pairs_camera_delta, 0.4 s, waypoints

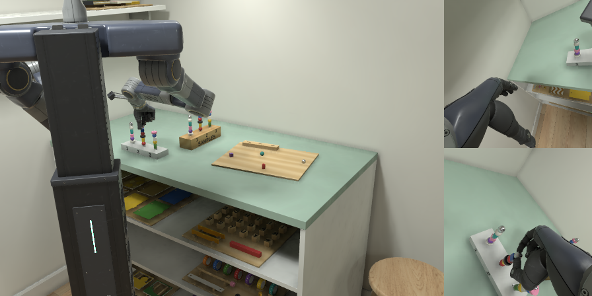R -337 -82 1841, 2 92 39, 14 -39 91, 3, tips 17 33 106, 19 58 108, 6 44 66, -10 42 59, -21 41 53. L -631 -125 1661, 2 93 36, 17 35 -92, 96, tips 15 12 123, 21 -106 124, 4 -106 125, -13 -107 122, -28 -104 102. Base. Camera 683, -2 -93 -36

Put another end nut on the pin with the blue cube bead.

R: position x=+0 y=+1 z=-2 rotation rx=+0.1 ry=+12.6 rz=+4.1 grip=+2 thumb thumb_x=+0 thumb_y=-2 thumb_z=+1 index index_x=+0 index_y=+2 index_z=+0 middle middle_x=+0 middle_y=+0 middle_z=+1 ring ring_x=+0 ring_y=+0 ring_z=+1 little little_x=+0 little_y=+0 little_z=+0 | L: position x=+0 y=+0 z=-1 rotation rx=+0.1 ry=+0.0 rz=+0.0 | base forward=+0 left=+0 turn_left=+0.0
